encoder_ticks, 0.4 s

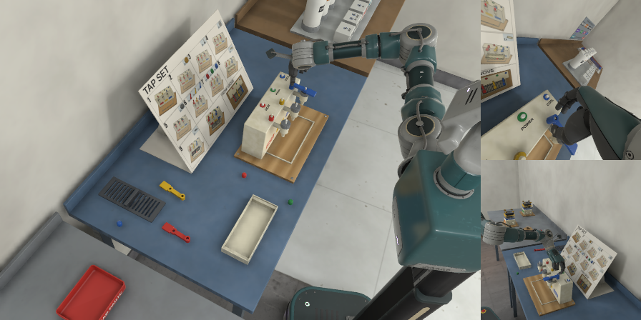R joints 63 99 -81 99 51 -78 102, 342 -644 1023, -2 -3 -100, -4 -100 3, 30, tips 15 24 124, 24 69 125, 6 70 125, -10 40 66, -22 39 60. Torso joints 799. Base. Camera 469 510 2042, 1 -60 -80, -99 -11 7
2765,3177,1122,3170,2631,1164,3211,30,15,24,124,24,69,125,6,70,125,-10,40,66,-22,39,60,799,0,0,2048

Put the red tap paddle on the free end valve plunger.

2778,3206,1179,3307,2628,1187,3082,30,15,24,124,24,69,125,6,70,125,-10,40,66,-22,39,60,799,0,0,2048
